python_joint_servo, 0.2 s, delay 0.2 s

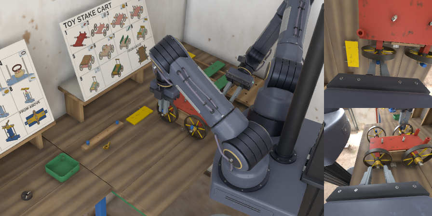R joints 76 41 17 116 20 53 -155, 265 -296 880, 18 82 -54, 98 -21 0, 33. L joints -21 66 19 83 -44 53 -38, 454 -85 886, -1 0 -100, -98 21 1, 11. Torso joints 576. Base. Camera -80 1102 1967, 32 -70 -64, -89 -46 6
right.servo_j([1.318, 0.712, 0.303, 2.023, 0.341, 0.931, -2.712])
right.gripper.move(0.033)
left.servo_j([-0.372, 1.145, 0.328, 1.454, -0.761, 0.933, -0.660])
left.gripper.move(0.011)
torso.move(0.576)
base.move(0.000, 0.000, 0.000)

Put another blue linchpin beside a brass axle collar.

left.servo_j([-0.378, 1.149, 0.321, 1.453, -0.766, 0.932, -0.654])
left.gripper.move(0.024)
